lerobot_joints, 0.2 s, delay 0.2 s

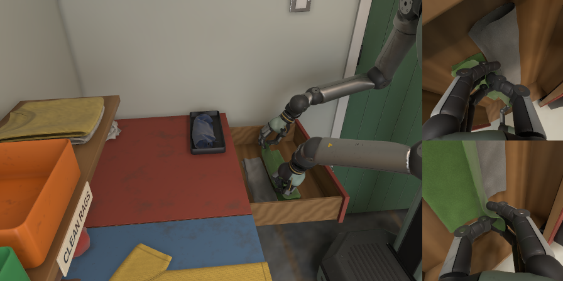R joints -9 24 -5 96 -17 -50 38, 529 -339 742, 54 -6 -84, 83 -7 55, 0, tips 0 -1 141, 23 -2 143, 0 14 149, -23 0 143. L joints 47 16 -81 70 -41 -22 -88, 533 -62 738, 18 -43 -89, 84 -40 36, 0, tips 0 -1 141, 23 4 142, 0 -14 149, -23 4 143. Torso joints 815. Base. Camera 839 796 1511, -5 -84 -54, -100 8 -3
{"right_j1.pos": -8.6, "right_j2.pos": 24.3, "right_j3.pos": -5.4, "right_j4.pos": 95.5, "right_j5.pos": -16.7, "right_j6.pos": -49.9, "right_j7.pos": 37.5, "right_grip.pos": 0, "right_thumb_x.pos": 0.0, "right_thumb_y.pos": -0.8, "right_thumb_z.pos": 141.2, "right_index_x.pos": 23.0, "right_index_y.pos": -1.6, "right_index_z.pos": 143.0, "right_middle_x.pos": 0.0, "right_middle_y.pos": 13.9, "right_middle_z.pos": 148.7, "right_ring_x.pos": -23.0, "right_ring_y.pos": -0.4, "right_ring_z.pos": 142.5, "left_j1.pos": 47.3, "left_j2.pos": 15.5, "left_j3.pos": -81.1, "left_j4.pos": 69.7, "left_j5.pos": -41.5, "left_j6.pos": -22.2, "left_j7.pos": -88.5, "left_grip.pos": 0, "left_thumb_x.pos": 0.0, "left_thumb_y.pos": -1.3, "left_thumb_z.pos": 140.6, "left_index_x.pos": 23.0, "left_index_y.pos": 4.0, "left_index_z.pos": 141.9, "left_middle_x.pos": 0.0, "left_middle_y.pos": -13.9, "left_middle_z.pos": 149.4, "left_ring_x.pos": -23.0, "left_ring_y.pos": 4.0, "left_ring_z.pos": 142.7, "t1.pos": 814.9, "forward.pos": 0.0, "left.pos": 0.0, "turn_left.pos": 0.0}

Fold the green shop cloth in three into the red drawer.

{"right_j1.pos": -9.4, "right_j2.pos": 24.1, "right_j3.pos": -4.3, "right_j4.pos": 95.8, "right_j5.pos": -18.8, "right_j6.pos": -50.7, "right_j7.pos": 38.4, "right_grip.pos": 0, "right_thumb_x.pos": 0.0, "right_thumb_y.pos": 9.2, "right_thumb_z.pos": 135.5, "right_index_x.pos": 23.0, "right_index_y.pos": -1.6, "right_index_z.pos": 142.6, "right_middle_x.pos": 0.0, "right_middle_y.pos": -4.3, "right_middle_z.pos": 141.5, "right_ring_x.pos": -23.0, "right_ring_y.pos": -0.5, "right_ring_z.pos": 142.6, "left_j1.pos": 47.5, "left_j2.pos": 15.5, "left_j3.pos": -82.6, "left_j4.pos": 70.9, "left_j5.pos": -41.5, "left_j6.pos": -23.4, "left_j7.pos": -89.8, "left_grip.pos": 0, "left_thumb_x.pos": 0.0, "left_thumb_y.pos": -10.0, "left_thumb_z.pos": 135.8, "left_index_x.pos": 23.0, "left_index_y.pos": 4.1, "left_index_z.pos": 141.8, "left_middle_x.pos": 0.0, "left_middle_y.pos": 4.4, "left_middle_z.pos": 141.7, "left_ring_x.pos": -23.0, "left_ring_y.pos": 3.3, "left_ring_z.pos": 142.8, "t1.pos": 814.9, "forward.pos": -0.1, "left.pos": -0.1, "turn_left.pos": 0.0}
